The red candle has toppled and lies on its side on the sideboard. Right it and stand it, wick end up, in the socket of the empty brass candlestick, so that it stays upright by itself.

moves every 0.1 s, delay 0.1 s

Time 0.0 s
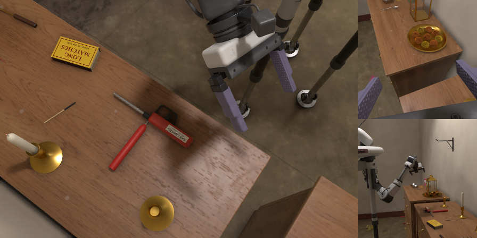C571 R536634300543556429426477437110e534673392

hold
R499500500
R495502498500502500500
R488504494499506500500e501506494
R479507491499511500500e503513490
R470511488499514499500e504517487
R462515487499518498500e506520486
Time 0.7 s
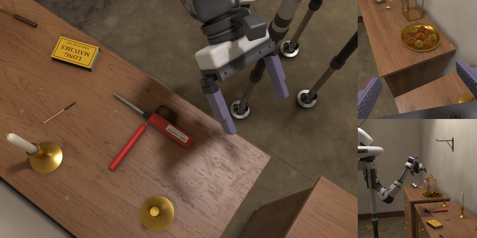C571 R531636298537555425421476443110e535675390

R455519486499522497500e508524483
R450524488500525496500e510526481
R446530490501527495500e512528480
R443536494501529494500e515530480
R443543499502530493500e517530480
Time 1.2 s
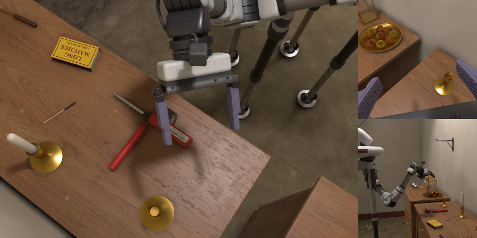C571 R508647292509554416404482478110e539688381

R446549505504530492500e519530481
R451553509505529492500e520528482
R458555513506528493500e521526484
R465554516507525493500e520523487
R472551518507522493500e519520489
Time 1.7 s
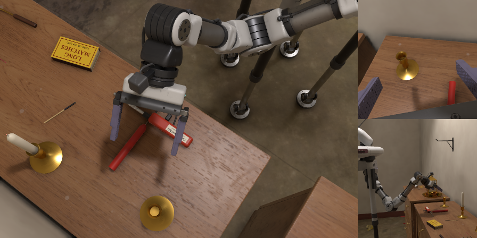C571 R481672294475560424404496528110e549702371

R478545518506519494500e516517491
R485536515506516496500e514513493
R491526511505511497500e510509495
R495516507503506499500
hold
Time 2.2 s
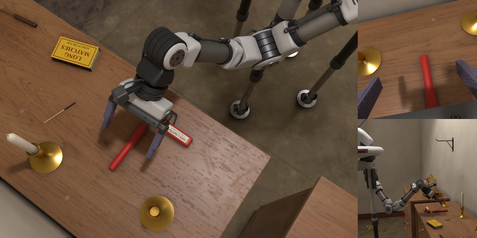C571 R471693302460570441417500556110e557710367

R500501501500501500500
hold
R500500500
R499501499500500500460
R496508497500500500460
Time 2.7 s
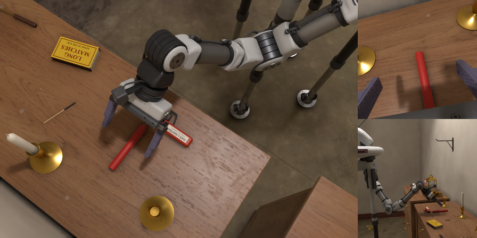C571 R470695303459571443419500558110e557711367

R493517494500500500460
R490525490
R489529488500500500460
R491527490500500500460
R495522493500500500473
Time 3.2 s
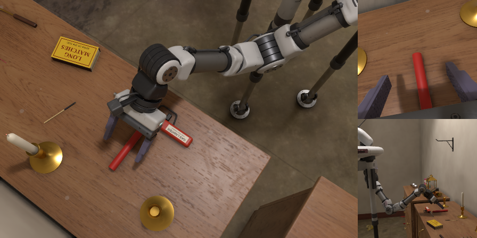C571 R466704300459571443419500558074e559712365

R498514496
R499509499
hold
hold
R500500500500500500460
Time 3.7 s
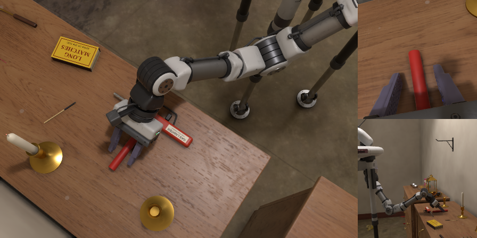C571 R465712298459571442419500558047e561713365

R500500500500500500460
R500500500500500500466
hold
hold
hold
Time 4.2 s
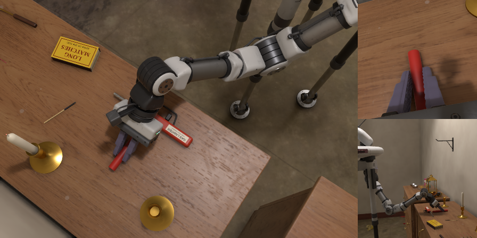C571 R465712298459571442419500558017e561713365

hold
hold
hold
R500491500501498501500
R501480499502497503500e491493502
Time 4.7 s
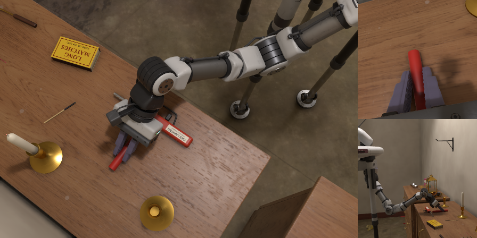C571 R465712298459571442419500558017e561713365

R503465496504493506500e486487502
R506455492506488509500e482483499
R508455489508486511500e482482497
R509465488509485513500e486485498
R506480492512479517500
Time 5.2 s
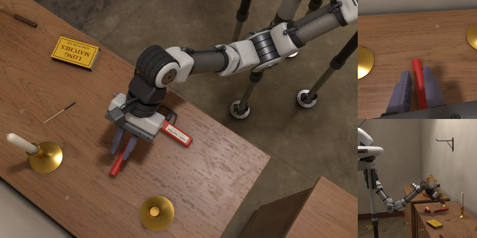C571 R467694295459571442412485545015e554707365

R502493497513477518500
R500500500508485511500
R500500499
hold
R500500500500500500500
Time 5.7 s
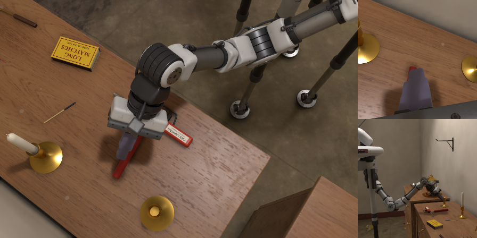C571 R468689293459571442409461516000e551704366

R500501501500500500540
R501502502498503497540
R502503504496506494540
R502504506494509492540
R503506508494510491538
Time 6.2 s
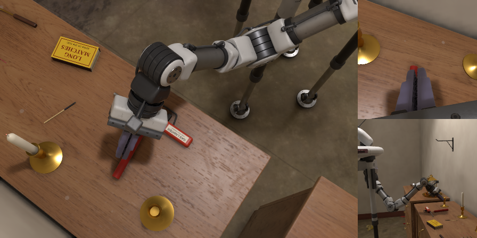C571 R469690294460571442409465520010e552705366

R503508509494511490500
R502508508493511490500
R502508507493511490500
R501509506494510490500
R500509504494510491500
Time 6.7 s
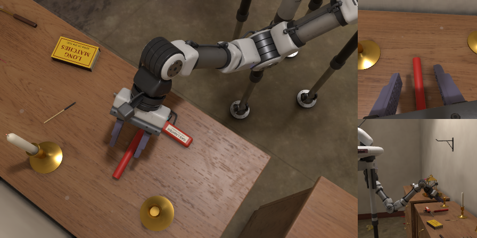C571 R470693298461571441410484541048e555709366

R500509501495509492500
R500506499496506494500
R499503499497504496500
hold
hold
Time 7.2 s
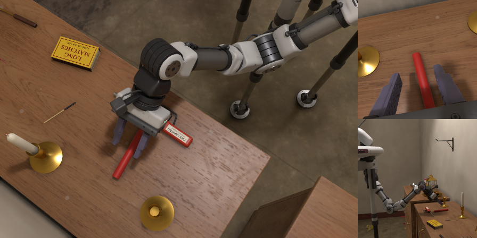C571 R470697298462571440415500553048e557710364

hold
R498508497500498500500
R495516493500496500500e499500502
R493524490500495500500e499500502
R492525489500495500500
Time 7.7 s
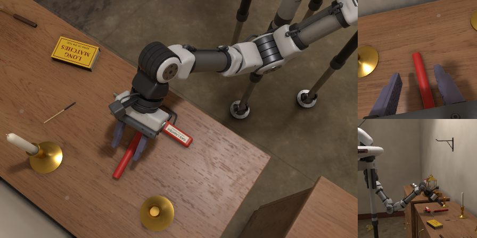C571 R469700297464571439414500551048e557710365

R494523491500496500500
R497518494
R499512497500499500500
R500507499
R500504500
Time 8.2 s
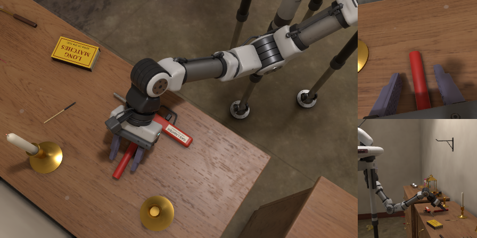C571 R466711293468571437411500546048e558711364

hold
hold
R500500500500500500460
R500500500500500500460
R500500500500500500460
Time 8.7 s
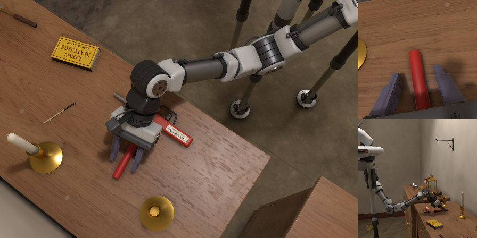C571 R466712293468571437411500546048e558711364

R500500500500500500460
R500500500500500500471
hold
hold
hold
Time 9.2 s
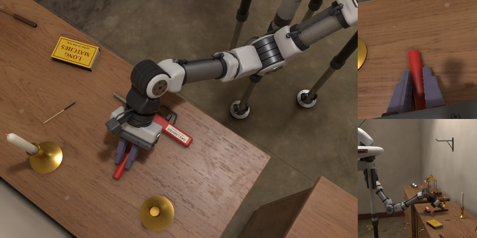C571 R466712293468571437411500546017e558711364

hold
hold
R500491500501500502500
R500480500503499504500
R502465497507498508500
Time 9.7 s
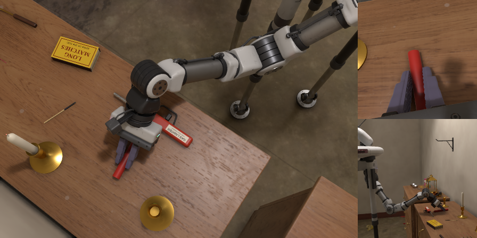C571 R466711293467571437411499546017e558711364

R504455494510496512500e485485497
R507455491512495515500e486484497
R507464491513494515500e488486497
R505479493515485517500e491490501
R501493497518475520500e493494509
